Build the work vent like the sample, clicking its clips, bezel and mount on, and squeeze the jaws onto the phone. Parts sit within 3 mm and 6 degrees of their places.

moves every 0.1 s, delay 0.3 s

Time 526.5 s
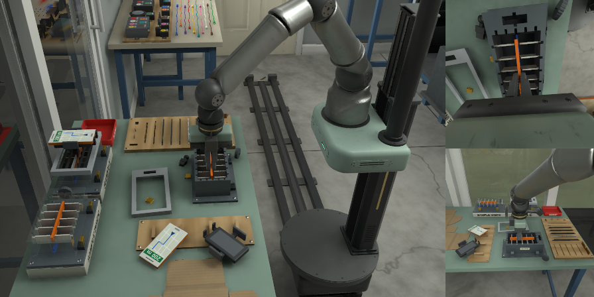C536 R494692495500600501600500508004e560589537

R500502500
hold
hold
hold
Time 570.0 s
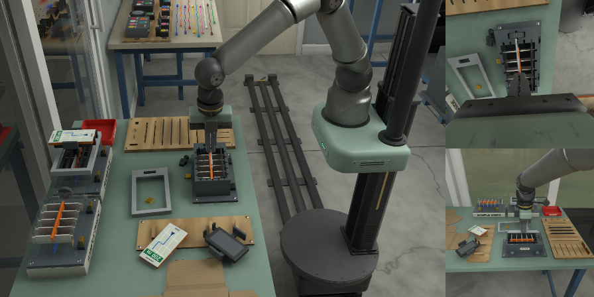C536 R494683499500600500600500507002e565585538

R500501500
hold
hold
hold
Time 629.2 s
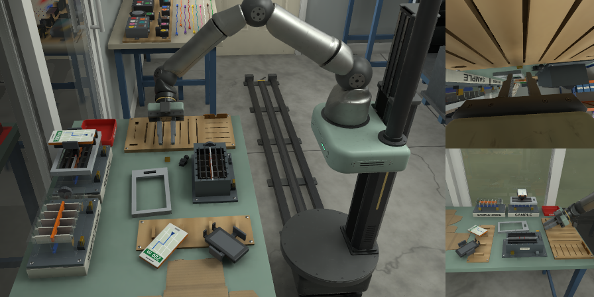C536 R459698530506557418600499508027e527609582

hold
hold
R501503496
R501507491500499500500
R501509487
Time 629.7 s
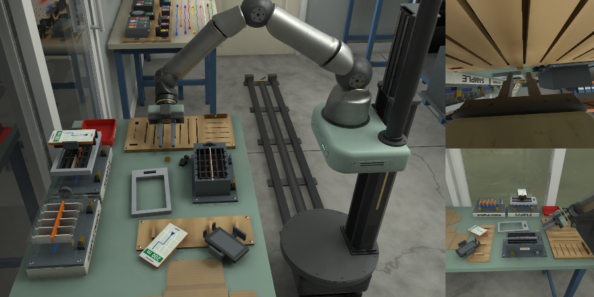C536 R459699530506558418600500507027e527610582

R501509487
R501507488
R500507490e498503492
R500505493
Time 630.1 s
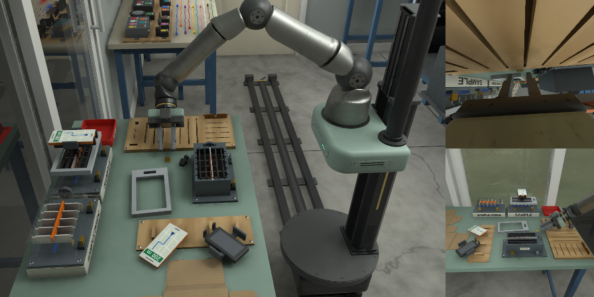C536 R459702526507557418600500508027e525612580

R500503496
hold
hold
R500501499500500500473
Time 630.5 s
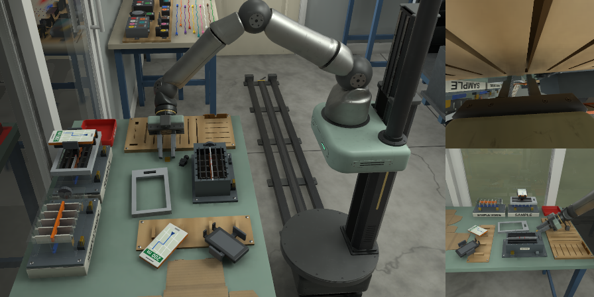C536 R459704522507558419600500508027e525613578

hold
hold
R501501500
hold
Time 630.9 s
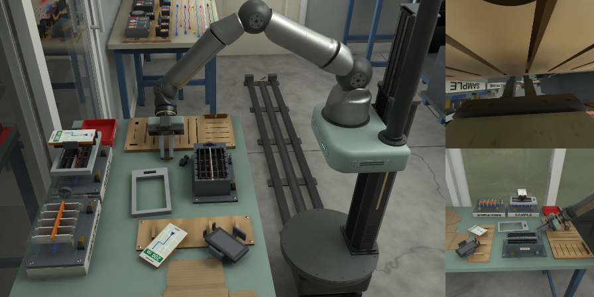C536 R459704522507557418600500508015e525613578

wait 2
R501495500501500501500
R504488499502498504500
R514477498507494514500
R523470497511490524500
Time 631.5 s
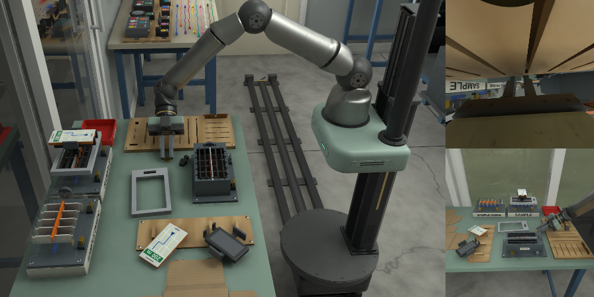C536 R460704522506558419600500508015e525612578

R528466497514488529500
R528468497516487530500
R529471497517486529500
R529475497518485527500
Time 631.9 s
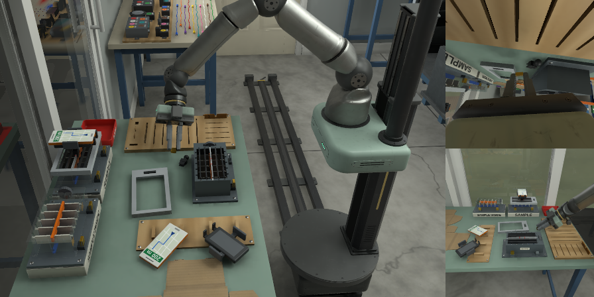C536 R468692521496569428593529523015e539593575

R528481498520484526500
R529485498521484525500
R529491497522483523500
R529496498524483521500
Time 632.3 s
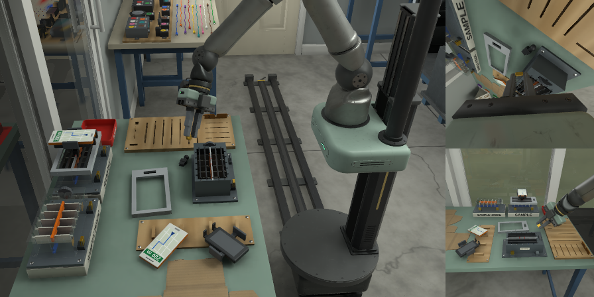C536 R481681520477581446565554554015e562576571

R526501498523485517500
R523503498521486514500
R520505499519487512500
R518507499517489510500e519499484
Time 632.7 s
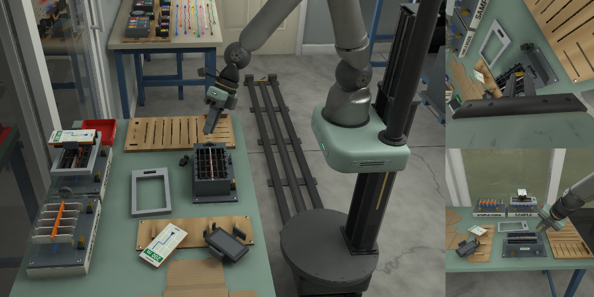C536 R494678519461586467531546584015e579569567

R517508499517490508500e516500482
R516508499517490508500e517501478
R517512498516490508500e519504472
R516517498516490508500e521508464
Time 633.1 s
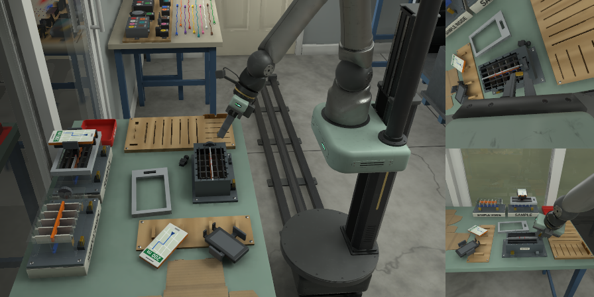C536 R502681518452586483509524597015e588568559

R513520499514492507500e520513457
R507523499e515517454
R501523499502499501500
R500517500
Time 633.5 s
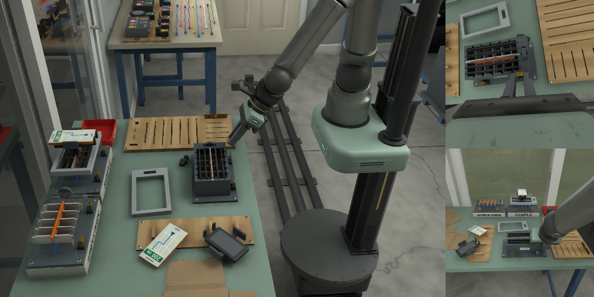C536 R509688518444582495493502600015e597572544

R500509501
R500503500
hold
hold
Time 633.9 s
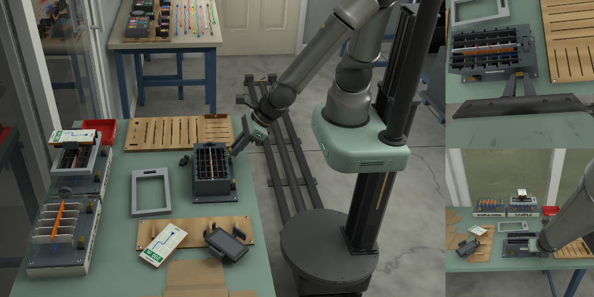C536 R509695518443582496492500600015e599578532

R500500500
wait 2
R500504501500500502500
R499504500499500505500
R499502498499500505500
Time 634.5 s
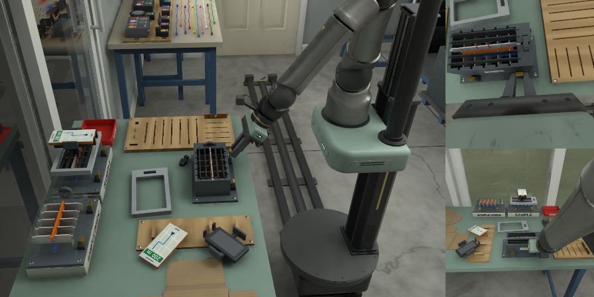C536 R509695518443582496492500600015e599578532

R499502500
R499504501
R500505500
R500505500
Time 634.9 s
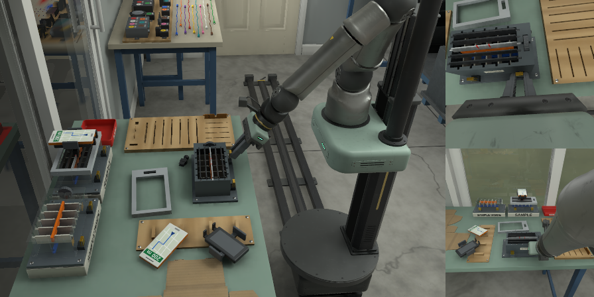C536 R509697518439579495492500600015e606584522

R500505500
hold
hold
hold
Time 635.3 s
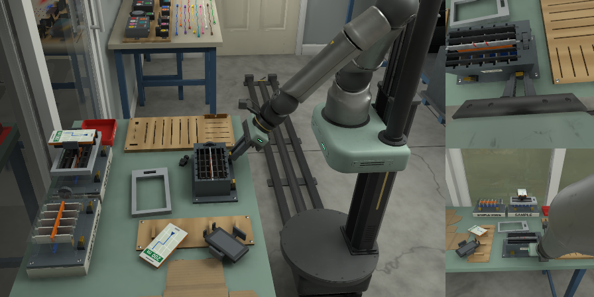C536 R509699518439579495492500600015e606586519

R499504500
R499508500500500499500e498507492
R499509500500500498500
R498511500500500497500
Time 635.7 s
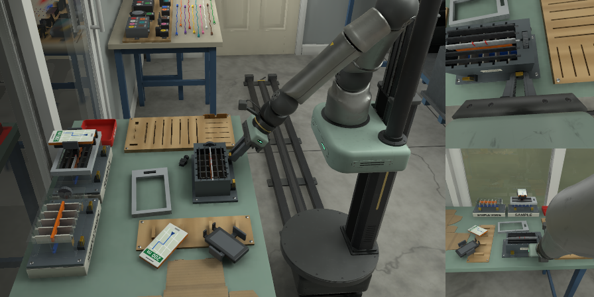C536 R509700518439579495492500600015e606587518

R497513500
R497515500501500496500
R497514500
hold
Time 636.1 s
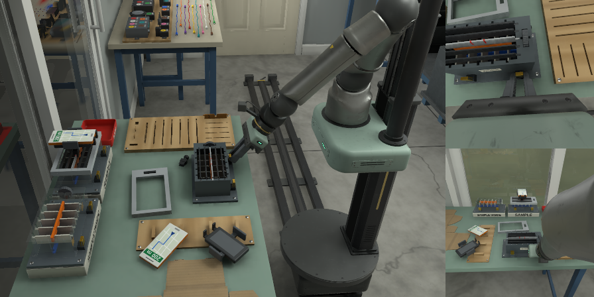C536 R508701518439579495493501600016e605588517

hold
R499508500500500498500
R500504500500500499500
R501501500500500500500
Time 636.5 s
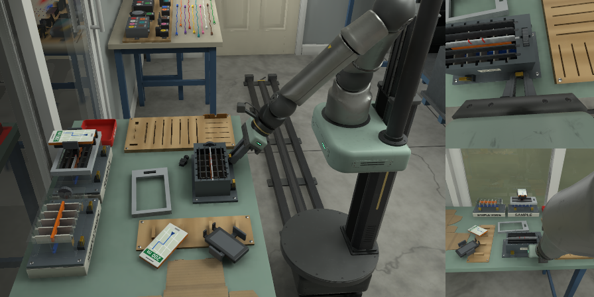C536 R508701518440580495493501600015e604587518

R501499500
R501498500500500500500
hold
hold
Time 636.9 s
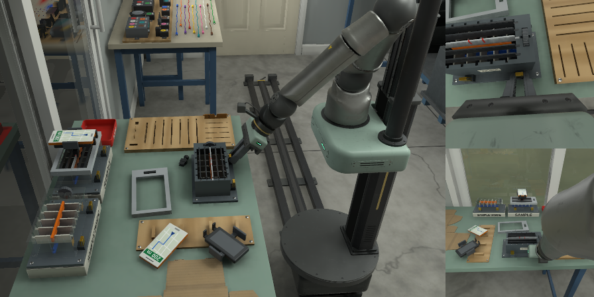C536 R508701518440580495493500600015e605587518

R501499500500500500510
R501500500500500500509
hold
hold
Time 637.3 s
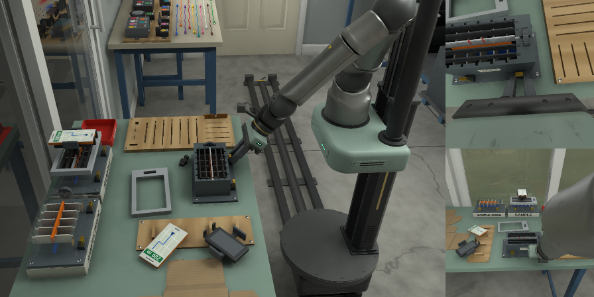C536 R508701518440580495493500600025e604587518

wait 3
R501498500
R504495500
R508490501
R510484501500500499503
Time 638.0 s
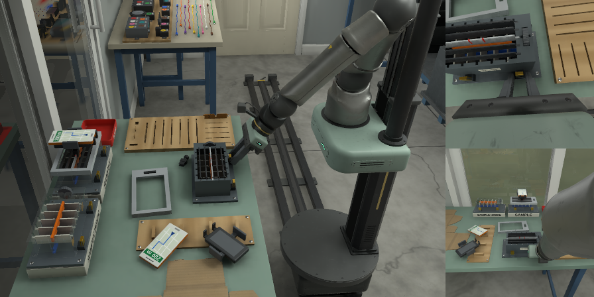C536 R509701518440580495493500600024e605587518

R507475500500499499500
R501471498501497499522
R493477495503493498500
R485485492504490497500
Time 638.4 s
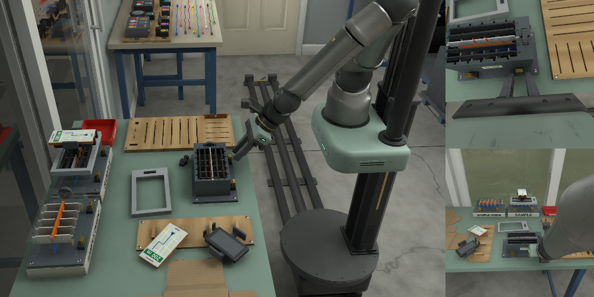C536 R512695518440580495493501600027e606578530

R482489491505488496500
R483489491505488496525e473495524
R481489490505487496500e477499517
R479490487506484495500e475501514
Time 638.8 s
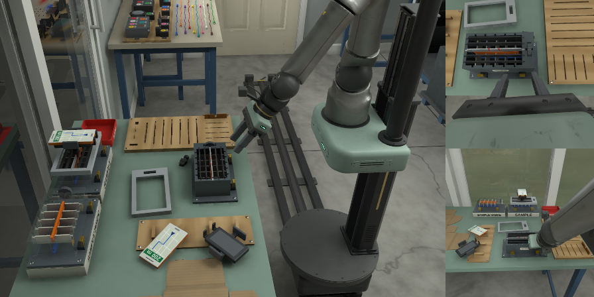C536 R508686515444582492481496598049e594570549

R476489488506483495500e475503511
R475489486507481495519
R470490483508477494500
R464493481508473492512
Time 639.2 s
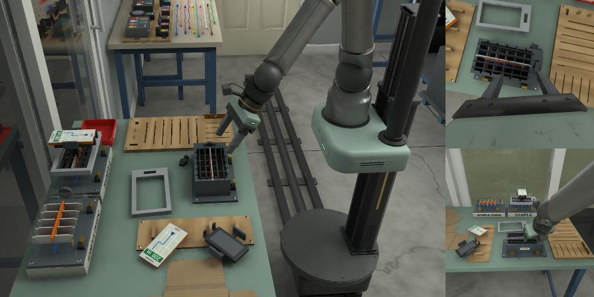C536 R499681511452587488460490591074e583571555

R460497479508470492500
R459502478507468493505
R460510478505468493500
R460515479504468494500
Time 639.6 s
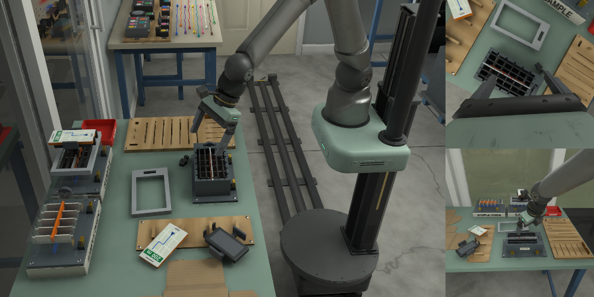C536 R485677503466593484429486569105e565577557

R459520478502468494500
R460523479501469494500
R465522482501474495500
R472519485501478497500
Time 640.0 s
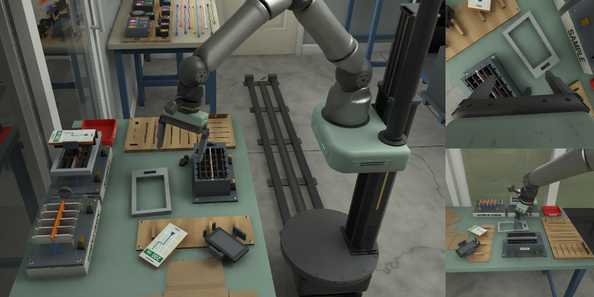C536 R468682493486597480404492526110e540597555

R480517488500483498500
R488515493500492499500
R496510496500498500500
R499504498
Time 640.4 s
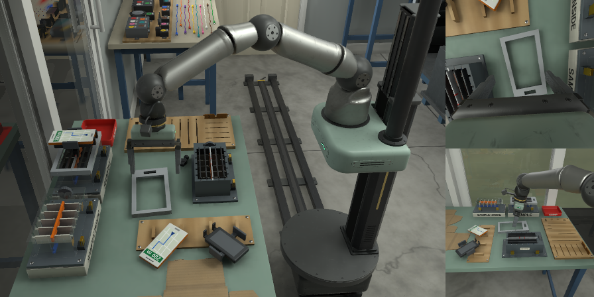C536 R454692486502598479401500488110e526624547

hold
hold
hold
R500500500
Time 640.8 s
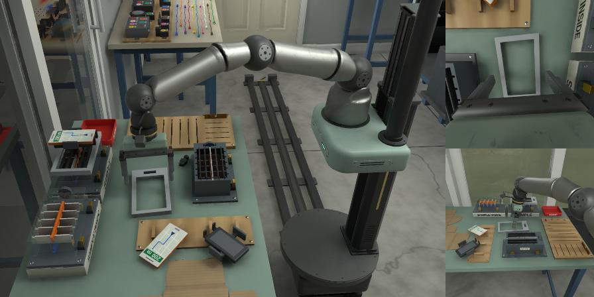C536 R452695484504598480401500484110e525628545

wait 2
R500506499
R501512497
R501515496500499500500
R501515497
R500513497
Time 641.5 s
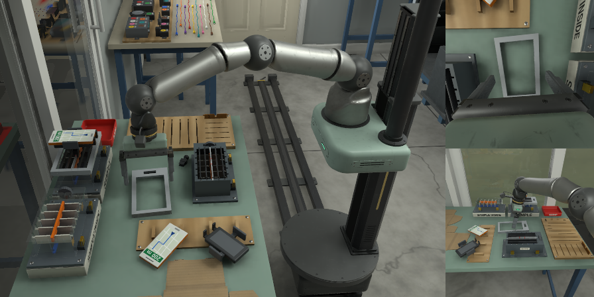C536 R452697484503598480401500484110e525628545

R500511497
R500508498
R500505500
R500502500
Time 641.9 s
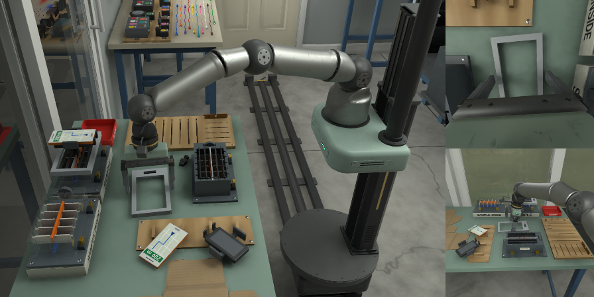C536 R452703482504598480401500483110e524631544

hold
R500500500500500500460
R500500500500500500460
R500500500500500500460
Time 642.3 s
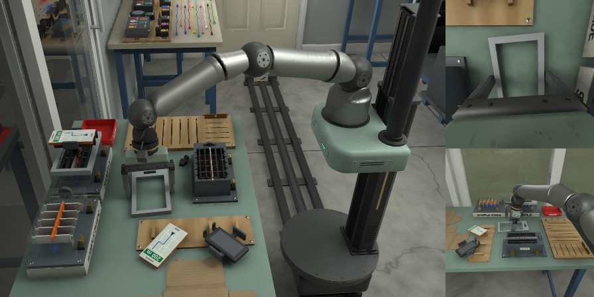C536 R452705482504598480401500483110e524632544

R500500500500500500490
R500500500500500500490
R500500500500500500490
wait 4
R501494500
R504487501
R512476505500501500500
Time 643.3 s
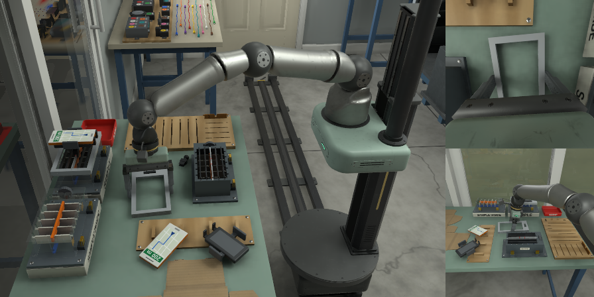C536 R452705482504598480401500483102e524632544

R521468509500502500500
R527462512500502500500
R529462512
R530464512500501499500
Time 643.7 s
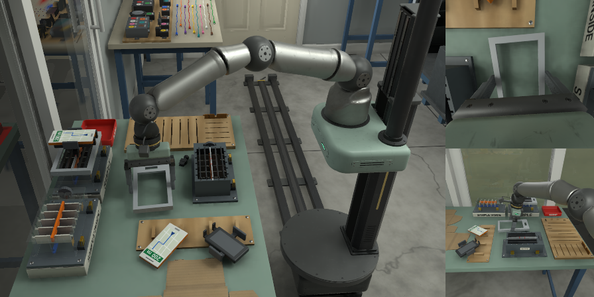C536 R456698483503598479401500484102e527620548

R531469513500502499500
R534479514501502500500
R537490515501502500500
R540501516500503499500
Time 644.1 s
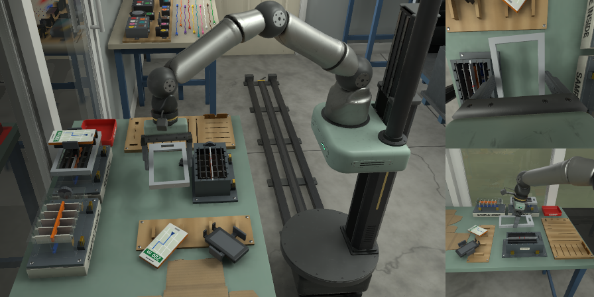C536 R469682489503598479401500487102e537600556

R539509517
R533514514500501500500
R523515510500502500500
R512512505
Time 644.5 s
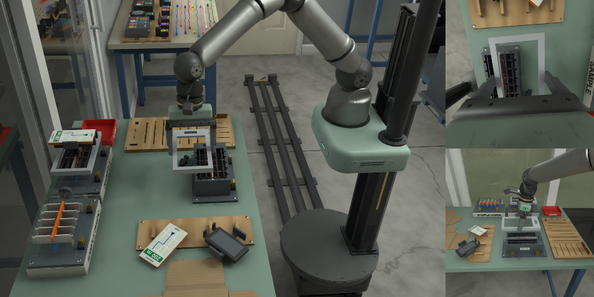C536 R486679496502598479400500491102e549586563

R503508501
R500505500
hold
hold
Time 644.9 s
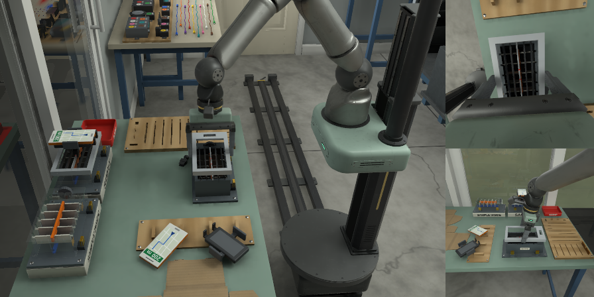C536 R494685499501598479400500493102e552584565

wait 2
R499503500500499500500
R499506499
R499507499
R500506500
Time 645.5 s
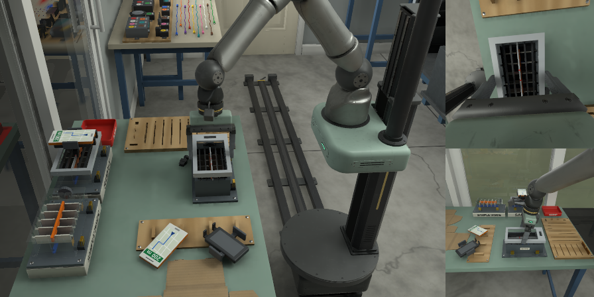C536 R494686499501598479400500492102e551584565

R501505500
R501503500
R500501500
R499501501
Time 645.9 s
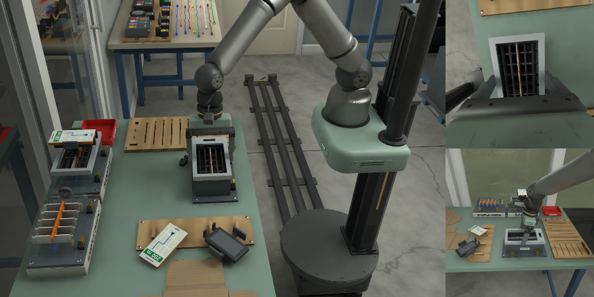C536 R494689499502598479400500492102e550585564

hold
R500501500
R500502499
R500503500
